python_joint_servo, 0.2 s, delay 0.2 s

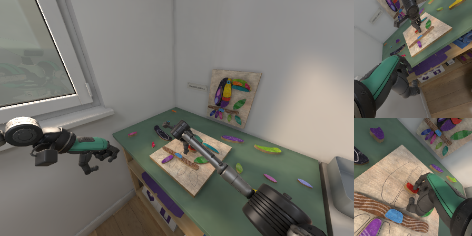R joints 63 1 -48 67 2 -97 76, 638 -47 832, 0 0 -100, 78 -63 0, 13, tips 17 27 107, 18 67 108, 7 44 74, -10 40 66, -21 40 59. L joints 75 90 -64 126 95 -55 -6, 437 270 945, -1 0 -100, -77 64 1, 17, tips 17 -25 106, 17 -69 108, 6 -43 74, -10 -40 66, -21 -39 60. Torso joints 213. Base. Camera 167 4 1289, 88 4 -48, 4 -100 -1
right.servo_j([1.093, 0.022, -0.843, 1.164, 0.032, -1.698, 1.327])
right.gripper.move(0.013)
right.move_thumb(0.017, 0.027, 0.107)
right.move_index(0.018, 0.067, 0.108)
right.move_middle(0.007, 0.044, 0.074)
right.move_ring(-0.010, 0.040, 0.066)
right.move_little(-0.021, 0.040, 0.059)
left.servo_j([1.317, 1.579, -1.116, 2.195, 1.658, -0.965, -0.096])
left.gripper.move(0.017)
left.move_thumb(0.017, -0.025, 0.106)
left.move_index(0.017, -0.069, 0.108)
left.move_middle(0.006, -0.043, 0.074)
left.move_ring(-0.010, -0.040, 0.066)
left.move_little(-0.021, -0.039, 0.060)
torso.move(0.213)
base.move(0.000, 0.000, 0.000)

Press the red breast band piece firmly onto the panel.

right.servo_j([1.084, 0.019, -0.847, 1.151, 0.028, -1.683, 1.332])
right.move_index(0.017, 0.067, 0.108)
right.move_little(-0.022, 0.039, 0.059)
left.servo_j([1.317, 1.577, -1.116, 2.192, 1.658, -0.966, -0.097])
left.move_index(0.017, -0.070, 0.108)
left.move_little(-0.021, -0.039, 0.059)
